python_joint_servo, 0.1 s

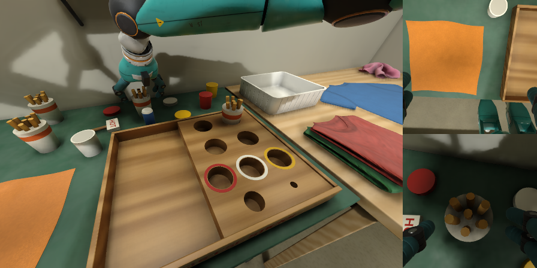R joints 76 23 -67 67 -134 61 -41, 643 4 79, 54 15 -83, 26 -97 0, 80, tips 0 -49 145, 12 48 147, -12 48 147. L joints 77 68 -46 118 -81 105 -22, 383 216 271, 0 0 -100, 0 -100 0, 126, tips 0 75 145, 12 -74 147, -12 -74 147. Torso joints 485. Base. Head -20 40. Camera 188 -29 271, 72 -26 -64, -34 -94 0
right.servo_j([1.321, 0.397, -1.164, 1.161, -2.341, 1.060, -0.711])
right.gripper.move(0.080)
right.move_thumb(0.000, -0.049, 0.145)
right.move_index(0.012, 0.048, 0.147)
right.move_middle(-0.012, 0.048, 0.147)
left.servo_j([1.342, 1.180, -0.803, 2.062, -1.417, 1.830, -0.380])
left.gripper.move(0.126)
left.move_thumb(0.000, 0.075, 0.145)
left.move_index(0.012, -0.074, 0.147)
left.move_middle(-0.012, -0.074, 0.147)
torso.move(0.485)
base.move(0.000, 0.000, 0.000)
head.move(-0.350, 0.700)

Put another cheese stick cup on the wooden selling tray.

right.servo_j([1.320, 0.359, -1.170, 1.076, -2.337, 1.015, -0.743])
right.gripper.move(0.081)
right.move_thumb(0.000, -0.050, 0.145)
